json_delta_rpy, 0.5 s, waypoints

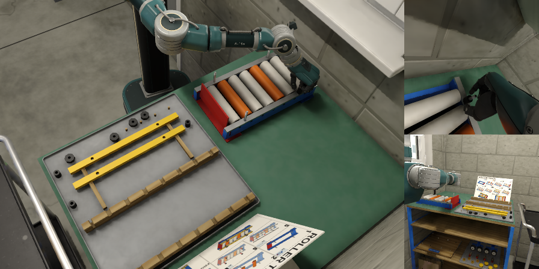R 587 302 83, 2 3 -100, 66 75 4, 15, tips 15 26 124, 15 68 125, 7 44 68, -10 42 60, -21 40 55. Base. Camera 1122 -354 1013, -45 25 -86, 40 91 5

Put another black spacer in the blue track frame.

{"arm": {"position": {"x": -6.8, "y": -60.8, "z": 53.7}, "rotation": {"roll": -0.5, "pitch": 0.1, "yaw": 1.0}, "grip": 0.17, "thumb": {"thumb_x": 0.2, "thumb_y": -0.7, "thumb_z": 0.1}, "index": {"index_x": 0.0, "index_y": -0.1, "index_z": 0.0}, "middle": {"middle_x": -1.0, "middle_y": -0.1, "middle_z": 3.8}, "ring": {"ring_x": 0.1, "ring_y": -0.4, "ring_z": 4.8}, "little": {"little_x": 1.0, "little_y": -0.9, "little_z": 3.7}}, "base": {"forward": 0.0, "left": -0.2, "turn_left": 0.0}}
